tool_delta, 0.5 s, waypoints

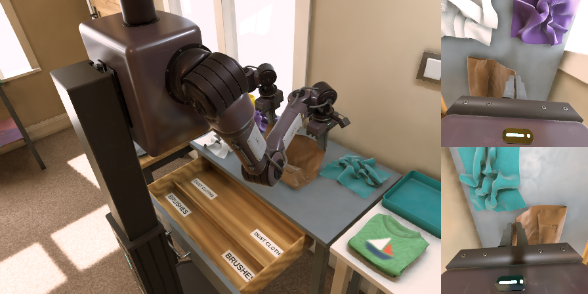R 291 698 909, 10 99 7, -78 12 -61, 8. L 138 701 1105, 10 99 7, 78 -12 61, 2. Base. Camera 1613, -6 59 80, 100 10 0

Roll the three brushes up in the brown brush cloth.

R500548469500500500499 L499452468500500500501 B500500500
